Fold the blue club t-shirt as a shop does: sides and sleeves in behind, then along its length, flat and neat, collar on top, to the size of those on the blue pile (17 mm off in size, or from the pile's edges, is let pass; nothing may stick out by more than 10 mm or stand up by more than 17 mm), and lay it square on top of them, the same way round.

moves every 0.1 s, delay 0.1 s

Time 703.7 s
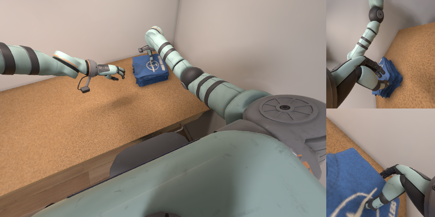C565 R483626405502600493472507596077t513496604i518585605m504586605e532582325 L449604344514594531409524466017t512475605i518446606m503446605e398518277

R501499497t500504502i500497500m500497500
R501498496t500504501
Rt500502501i500501500m500498500
R501499497t500497499i500501500
R501499497t500512501i500490501m500494500
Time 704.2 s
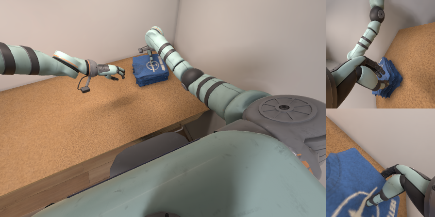C565 R483625404502600493472507596071t513500606i518584606m504583605e533583325 L449604344514594531409524466017t512475605i518446606m503446605e398518277

R501499496t501529499i499478501m500489500
Rt502540494i499473499m500486499
R502499497t502535492i499479497m500488499
Rt503533485i500476492m500480497
R501500498t502518490i500481493m500479497
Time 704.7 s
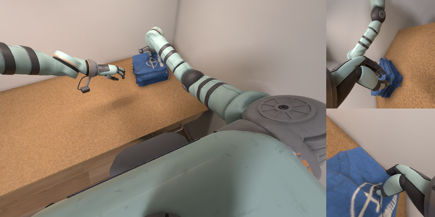C565 R483625403502600493472507596015t514534603i517556605m504566604e533584324 L449604344514594531409524466017t512475605i518446606m503446605e398518277

Rt501506497i500489497m500487499
Rt500499500i500494499m500495500
Rt500499500i500496499m500497500
R501499497t499498501i500497500
Rt499498501i500498500m500498500
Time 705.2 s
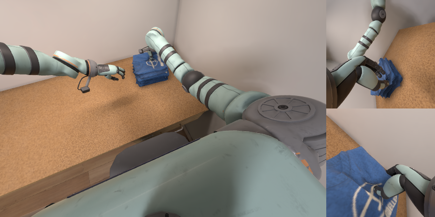C565 R484625403502600493472507596010t514531602i517553604m504554604e534585324 L449604344514594531409524466017t512475605i518446606m503446605e398518277

Rt499497501i500499500m500499500
hold
Rt499497501m500499500
hold
Ri501500500
Rt500498501
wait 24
Rt499495501i500503501m500502501
Rt499485501i500512501m500512501
Rt499476501i500521501m500519501
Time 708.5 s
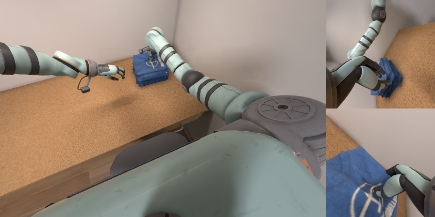C565 R484625402502600493472507596014t513527604i518554605m504554605e534585323 L449604344514594531409524466017t512475605i518446606m503446605e398518277

Rt500476500i499521499m500521499
Rt500478499
Rt501483498
Rt501488498m500503500
hold
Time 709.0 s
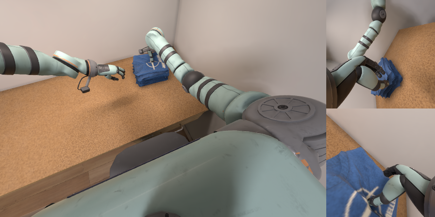C565 R484625402502600493472507596066t512499604i517578605m504578605e534585323 L449604344514594531409524466017t512475605i518446606m503446605e398518277

hold
Rt500499500
Rt500501500
Rt500502500
Rt500503500
Rt500504501
Rt500504501
Rt500504501
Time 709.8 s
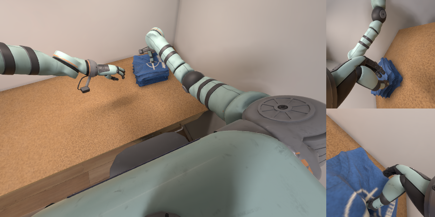C565 R484625402502600493472507596070t513496604i517579605m504579605e534585323 L449604344514594531409524466017t512475605i518446606m503446605e398518277

Rt500504501 Li500501500m500501500
hold
Rt500503500 L502498500t500499500i500501500
Rt500503500 L503498501m500501500
L504498502i500501500
L506497504501500501500t501497499i500503499
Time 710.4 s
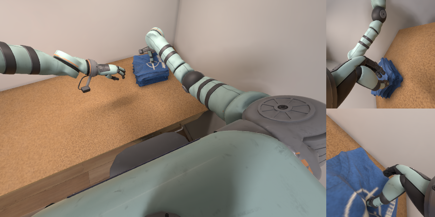C565 R484625402502600493472507596066t513500604i517579605m504579605e534585324 L449604344514594531409524467015t512475605i518447606m503447605e398518277

L508497506t501492498i500506498m500503499
L510497507502499501500t500497499i500502499m500501499
Rt499501500 L512497508t501490497i500506498m500504498
L513497509502500501500t500502501i500498501m500500501
L515497510502500501500t501492498i500504499m500503500
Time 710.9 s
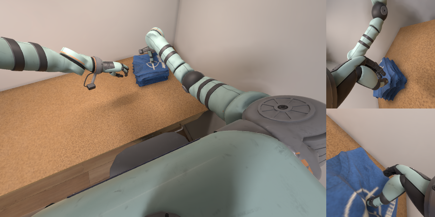C565 R484625402502600493472507596066t513501604i517579605m504579605e534585323 L454603348512594533409524466005t513468603i518452604m503449604e402519280

L515498511502499501500t499504502i500498502m500500501
L515498511502499501500t500496499i500503499m500502499
L516498511503499501500t501489495i499508497m500505498
L516498512503499501500t500499500i500501500m500501500
L515500512502500501500t501495499i500504499m500501500
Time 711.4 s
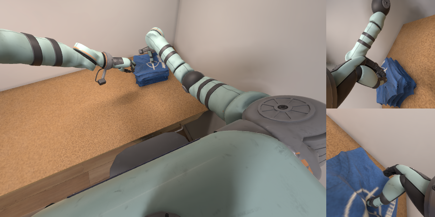C565 R484625402502600493472507596066t512501604i517579605m504579605e534585323 L462602355510593537409523466000t513463602i517455604m503452604e408521284

L516500512502500501500t500506502i500497501m500497501
Rt500500501 L516501511502499501500t500498499i500502499m500501500
L515502511502499501500t500505502i500498501m500500501
L515503511502500501500t501496499i500503499m500501500
L515504511502500501500t502487495i499508497m500503498
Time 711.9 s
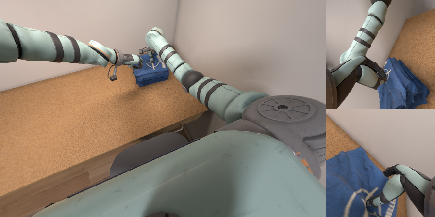C565 R484625402502600493472507596066t513500605i517579605m504579605e534585323 L470604363507592539409522466000t513465603i518454604m503453604e416524289

L514505510502499501500t500503501i500499501m500500501
Rt500500499 L514506510m500499501
L514507510502500501500
L513508510502500501500
L512509509
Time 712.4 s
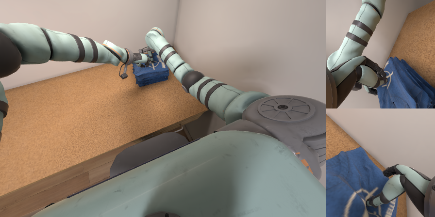C565 R484625402502600493472507596066t513500605i517579605m504579605e534585323 L478608369506591542408521466002t513467604i518453605m503453605e426530293

L512511508502499501500
L511512507
L509513506
L508513505502500500500
L506513504
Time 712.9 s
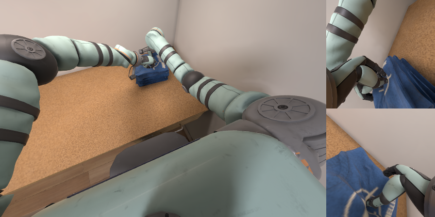C565 R484625402502600493472507596066t513500604i517579605m504579605e533585323 L485615375504590544408521466003t513468604i518453606m503453605e435538295

Rt499501500 L504511502
L503509501
L502508501
L502506500
L501503499
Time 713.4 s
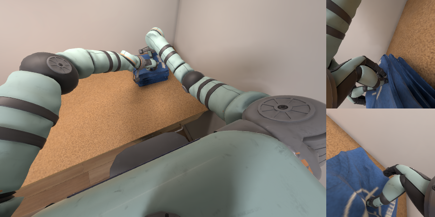C565 R483625402502600493472507596066t513500604i517579605m504579605e533585323 L487622377504589545408521467003t513468604i518453606m503453605e440546295

L500502498
hold
Rt499500501
hold
hold
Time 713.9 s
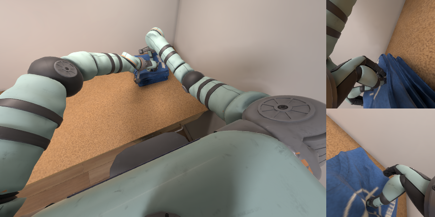C565 R483625402502600493472507596066t513500604i517579605m504579605e533585323 L487623377504589545408521466003t513468604i518453605m503453605e441548295

Lt500501500
hold
L500498497
Rt499500499 L501498496
L501499495
L501499495
